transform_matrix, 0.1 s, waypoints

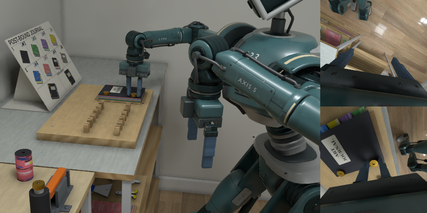R 376 -408 67, 1 -1 -100, -92 39 -1, 29. L 320 305 201, -1 -2 -100, 0 100 -2, 110. Base. Camera 551 1015 586, -18 -91 -37, -98 17 5
right matrix: -0.394 -0.919 0.007 0.376 -0.919 0.394 -0.007 -0.408 0.003 -0.009 -1.000 0.067; gripper: 0.029
left matrix: -1.000 0.002 -0.006 0.320 0.002 1.000 -0.019 0.305 0.006 -0.019 -1.000 0.201; gripper: 0.110
base: 0.000 0.000 0.000

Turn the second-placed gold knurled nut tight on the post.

right matrix: 0.512 -0.859 0.008 0.376 -0.859 -0.512 -0.006 -0.408 0.010 -0.003 -1.000 0.067; gripper: 0.028
left matrix: -1.000 0.002 -0.006 0.321 0.002 1.000 -0.019 0.304 0.006 -0.019 -1.000 0.201
